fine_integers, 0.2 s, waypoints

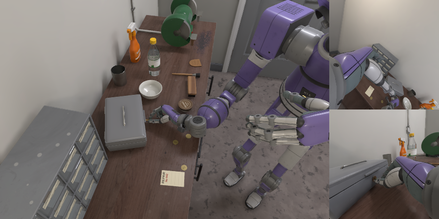R 492 -401 29, 60 -52 -61, -33 -85 41, 0, tips 32 40 124, 19 55 124, 6 44 74, -10 40 66. L 490 29 500, -5 -90 -44, -100 4 2, 96, tips 15 12 123, 21 -106 124, 4 -106 125, -13 -107 122. Camera 850 127 858, -40 -50 -77, -78 63 0
49249,-40113,2917,24161,-2113,9646,0,3227,3961,12385,1932,5493,12447,641,4352,7389,-1017,4050,6609,48956,2915,49953,14997,-15490,9210,9600,1505,1196,12309,2111,-10564,12424,395,-10617,12530,-1256,-10691,12154

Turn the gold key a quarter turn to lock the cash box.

49347,-40176,2837,24155,-3179,10251,0,3450,6069,11474,1962,3914,11731,640,4351,7397,-1017,4049,6619,48963,2866,49926,15000,-15492,9207,9600,1503,1196,12309,2112,-10563,12425,394,-10616,12531,-1257,-10691,12154
